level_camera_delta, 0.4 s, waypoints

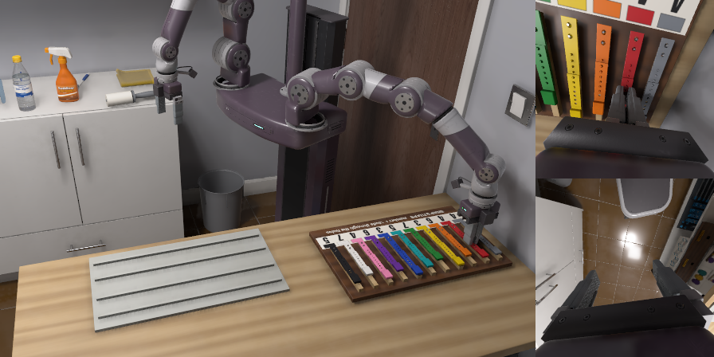R -300 773 1622, 0 100 0, 65 0 -76, 94. L 596 908 1175, 1 100 -1, 95 -1 32, 8. Base. Camera 950, 2 53 85, 100 -3 0

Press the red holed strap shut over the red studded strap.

R503498497500500500500 L490470499500500501548 B500500500
